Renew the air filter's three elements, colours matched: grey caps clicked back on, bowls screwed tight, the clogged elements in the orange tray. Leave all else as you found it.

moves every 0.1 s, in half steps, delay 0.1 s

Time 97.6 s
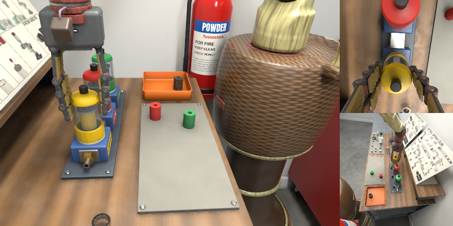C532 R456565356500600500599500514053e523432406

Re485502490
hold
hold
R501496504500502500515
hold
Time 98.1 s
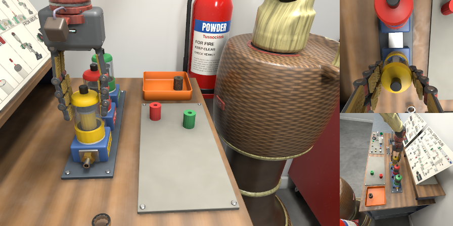C532 R456565356500600500600500509052e523431405

hold
hold
R502496502500502500500
hold
hold
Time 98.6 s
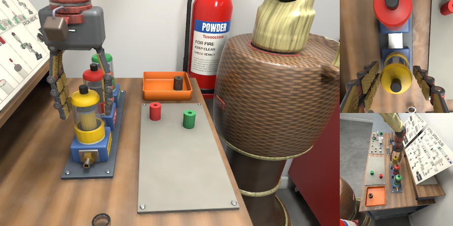C532 R456565356500600500600500508067e523431406

hold
hold
R501484504
R501468504
R502442502
R504424503
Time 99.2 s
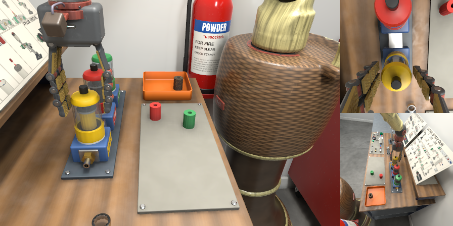C532 R455563356500600500600500508067e524430406

R501420504
R501428510
R498444526
R495456546
R494474572
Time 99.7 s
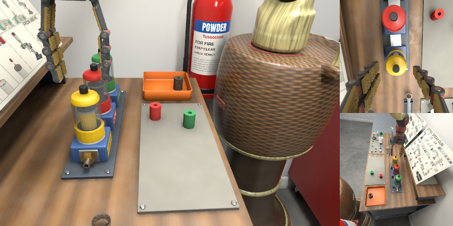C532 R455545358500600500600500508067e530423412

R493490592
R494510596
R494524584
R498528558
R499520534
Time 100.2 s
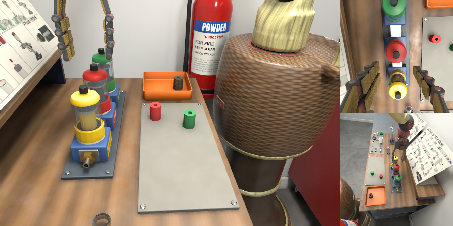C532 R454545379500600499600500508067e532419421

R502508516
hold
hold
R502508502
R502522502
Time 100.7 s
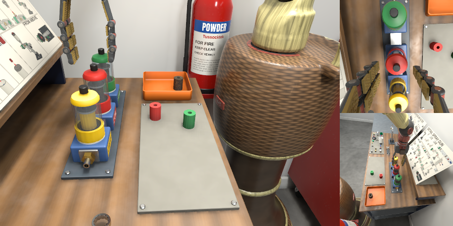C532 R453548383500600500600500508067e531419423

R502542502
R502552502
R502556502
R503548505
R503534505
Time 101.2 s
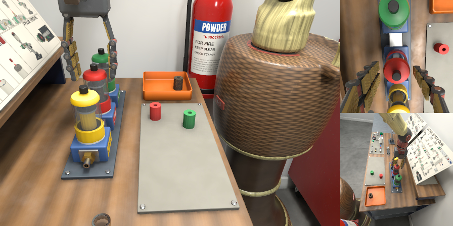C532 R453559383500600500600500508067e526424420

R502518502
R502508502
hold
hold
R502496502500500500474
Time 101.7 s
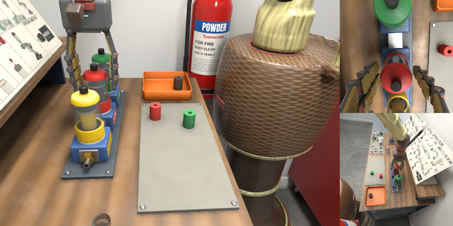C532 R453565383500600500600500508067e524426419

hold
hold
hold
hold
hold
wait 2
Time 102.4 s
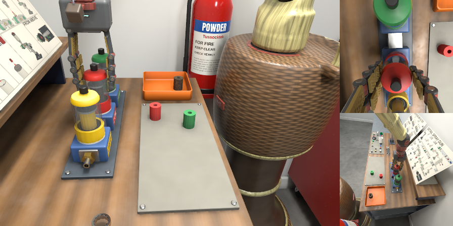C532 R453565383500600500600500508053e524426419

hold
hold
R499498504500458500500
R499498504500414500500
R499498504500394502500
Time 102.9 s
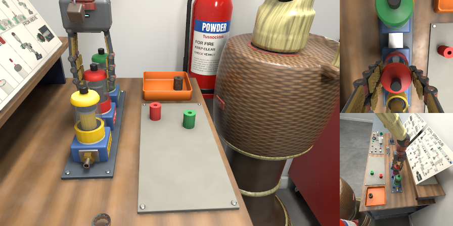C532 R453565383500600500598500518052e524426419

R499498504502394502500
R499498504502392502500
R499498504500392502500
R497498504500392500500
R498498502500394502500
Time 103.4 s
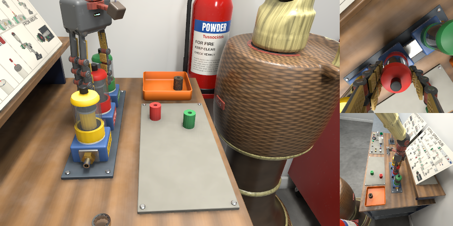C532 R454565383500600500541500591052e524426419

R498498502500394502500
R498498502500392502500
R498498502500392502500
R498498502500392502500
R498498500500392502500
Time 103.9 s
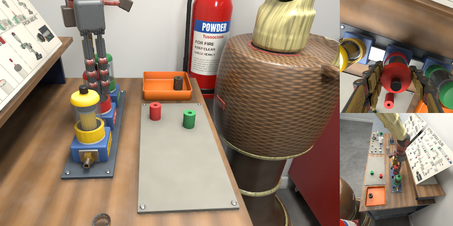C532 R453565383501600500449500586052e524426419

R498498500500392502500
R498498500500394502500
R498498500500394502500
R498498500500392502500
R500498498500392502500
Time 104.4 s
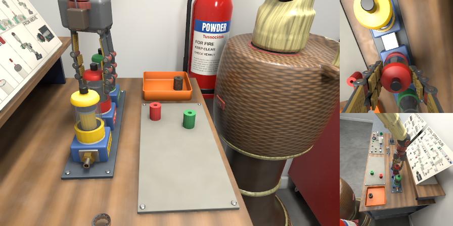C532 R453565383501600500400501508052e523426419

R500498498500392502500
R500498498500392502500
R500498498500392502500
R500498500500394502500
R502498500500394502500
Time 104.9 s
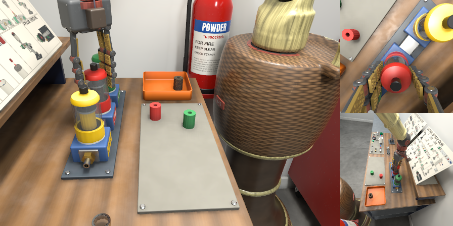C532 R453565383501600501437501422052e524426419

R502498500498400502510
R502498500498434502508
hold
hold
hold
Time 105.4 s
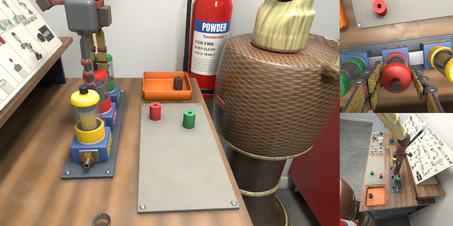C532 R453565383500600500499500400055e524426419

R502496502500500500500
R501496504500508500500
R502496502500546500500
R502496502498586500500
R502496502498608500500
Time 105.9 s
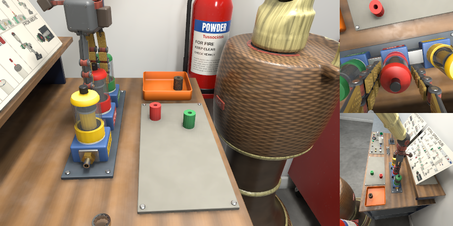C532 R453565383500600500486500401060e524426419

R501496504500614500500
R499496504500614500500
R500496502500614500500
R502498502500614500500
R502498502500612500500
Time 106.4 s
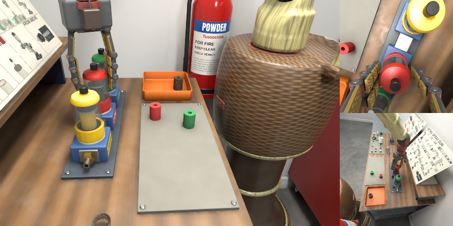C532 R453565383500600500409500459060e524426419

R501496504498612500500
R501496504498614500500
R503496505500614500500
R502496502500614500500
R502496502498612500500
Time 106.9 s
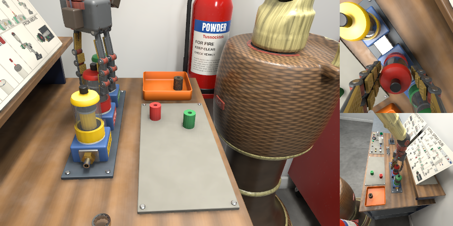C532 R453565383500600500418500557060e524426419

R502496502498612500500
R503496505500614500500
R504496503500614500500
R504498503498614500500
R502498502498614500500
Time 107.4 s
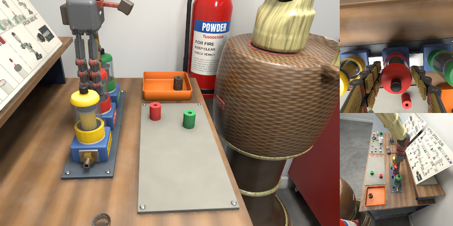C532 R453565383500600501506499600060e524426419

R502496502498612500500
R502496502498612500500
R502496502500614500500
R502496502500614500500
R502496500498612500500
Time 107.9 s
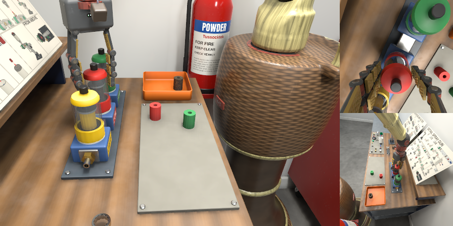C532 R453565383500600500589500546060e524426419

R502498500498612500500
R502498502498614500500
R502496502500606500500
R502496502500568500500
R502496500500526500500
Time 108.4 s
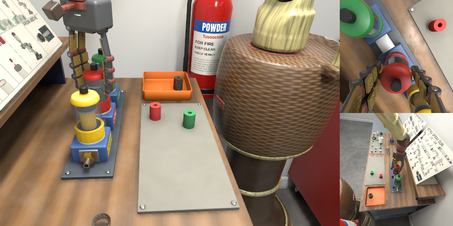C532 R453565383500600500586500449060e524426419

hold
R502496502500500500481
hold
hold
hold
